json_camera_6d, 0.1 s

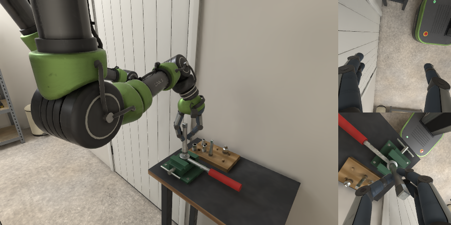R 60 82 665, -12 92 36, -99 -8 -14, 2, tips 0 -11 145, 12 12 147, -12 5 145. L -249 55 965, -2 92 40, -61 31 -73, 126, tips 0 75 145, 12 -74 147, -12 -74 147. Base. Camera 485, 1 -92 -40
{"right": {"position": [0.060, 0.082, 0.665], "rotation": [0.102, 0.374, -0.922, -0.987, -0.075, -0.140], "gripper": 0.002, "thumb": [0.000, -0.011, 0.145], "index": [0.012, 0.012, 0.147], "middle": [-0.012, 0.005, 0.145]}, "left": {"position": [-0.249, 0.055, 0.965], "rotation": [0.795, 0.253, -0.551, -0.606, 0.308, -0.733], "gripper": 0.126, "thumb": [0.000, 0.075, 0.145], "index": [0.012, -0.074, 0.147], "middle": [-0.012, -0.074, 0.147]}, "base": [0.000, 0.000, 0.000]}

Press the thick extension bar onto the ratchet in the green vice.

{"right": {"position": [0.060, 0.081, 0.664], "rotation": [0.102, 0.374, -0.922, -0.987, -0.076, -0.140], "gripper": 0.000, "thumb": [0.000, 0.003, 0.138], "index": [0.012, -0.007, 0.138], "middle": [-0.012, 0.000, 0.143]}, "left": {"position": [-0.249, 0.054, 0.965], "rotation": [0.795, 0.254, -0.550, -0.606, 0.309, -0.733], "gripper": 0.126, "thumb": [0.000, 0.075, 0.145], "index": [0.012, -0.074, 0.147], "middle": [-0.012, -0.074, 0.147]}, "base": [0.000, 0.000, 0.000]}
